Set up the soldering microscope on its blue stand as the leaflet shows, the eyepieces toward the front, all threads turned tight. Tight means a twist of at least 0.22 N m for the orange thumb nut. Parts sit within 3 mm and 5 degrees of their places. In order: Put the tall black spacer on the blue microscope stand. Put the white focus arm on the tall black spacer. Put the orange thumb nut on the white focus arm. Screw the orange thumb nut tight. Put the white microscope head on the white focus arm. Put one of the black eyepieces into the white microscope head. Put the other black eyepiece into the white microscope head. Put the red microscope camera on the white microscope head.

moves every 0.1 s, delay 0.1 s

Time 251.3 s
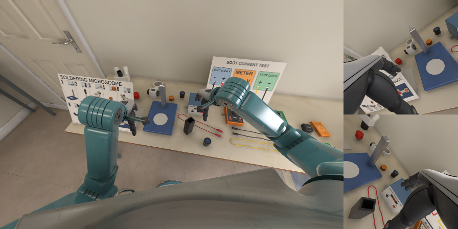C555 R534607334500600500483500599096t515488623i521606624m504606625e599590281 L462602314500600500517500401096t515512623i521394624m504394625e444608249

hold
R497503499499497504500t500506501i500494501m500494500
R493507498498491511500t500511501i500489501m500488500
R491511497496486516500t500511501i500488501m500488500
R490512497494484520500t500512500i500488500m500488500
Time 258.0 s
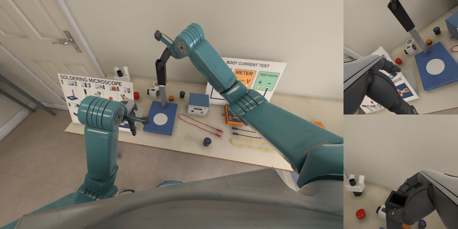C555 R487580378443582508517502598028t516524624i522566625m505567625e561575308 L462602313500600500517500401096t515512623i521394624m504394625e444608249

R500505500
R501504500
R501504500
R500503500
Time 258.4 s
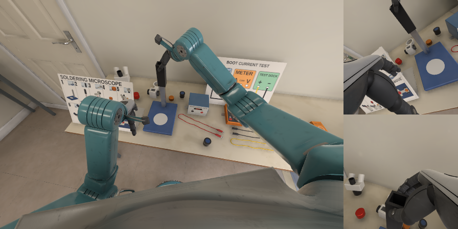C555 R487582378443582509517502598028t516524624i522566625m505567625e562576307 L462602314500600500517500401096t515512623i521394624m504394625e444608249

hold
hold
hold
R500505500t504537485
R500516500
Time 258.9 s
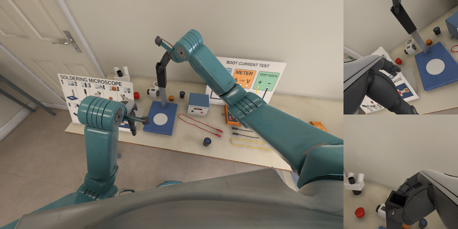C555 R487583378443582509517502598028t516524624i522566625m505567625e562576307 L462602313500600500517500401096t515512623i521394624m504394625e444608249

R500527500
R500532500
R501534500
R501536500
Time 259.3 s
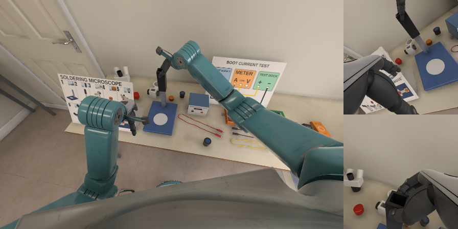C555 R487592378443582508517502599028t515524624i522566625m505567625e562581304 L462602313500600500517500401096t515512623i521394624m504394625e444608249

R500536500
R500535500
R500535500
R500536500
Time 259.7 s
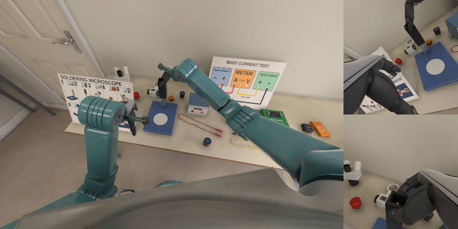C555 R487607378443582508517502599028t515524624i522566625m505567625e562586300 L462602314500600500517500401096t515512623i521394624m504394625e444608249

R500535499
R500533500
R501529500
R501521500
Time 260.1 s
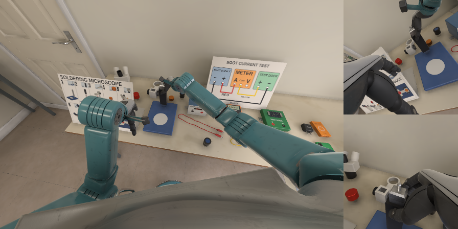C555 R487622378443582508517502599028t515524624i522566625m505567625e561590296 L462602313500600500517500401096t515512623i521394624m504394625e444608249

R500513499
hold
R500501500
hold
